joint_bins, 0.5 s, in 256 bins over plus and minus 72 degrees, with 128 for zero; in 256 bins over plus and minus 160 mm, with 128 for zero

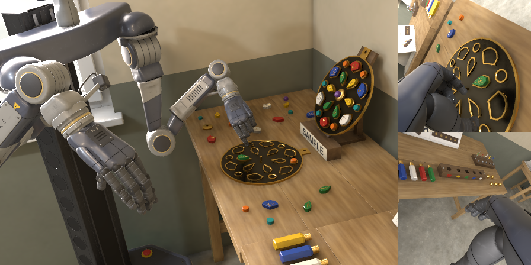R joints 69 85 -50 99 74 -97 22, 478 -350 314, 0 0 -100, 100 0 0, 96, tips 15 -12 123, 21 106 124, 4 106 125, -13 107 122, -28 104 102. L joints -22 12 67 121 30 -112 -89, 374 299 56, 24 18 -95, -61 79 -1, 25, tips 15 -19 125, 15 -75 125, 7 -44 74, -10 -40 66, -22 -39 59. Torso joints 527. Base. Camera 969 -790 752, -51 72 -47, 84 52 -12

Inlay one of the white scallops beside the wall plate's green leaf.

128 128 128 128 128 128 128 255 128 128 128 128 128 128 128 128 128 128 128 128 128 128 128 133 136 138 129 104 140 166 67 128 128 128 128 128 128 128 128 128 128 128 128 128 128 128 128 128 128 128
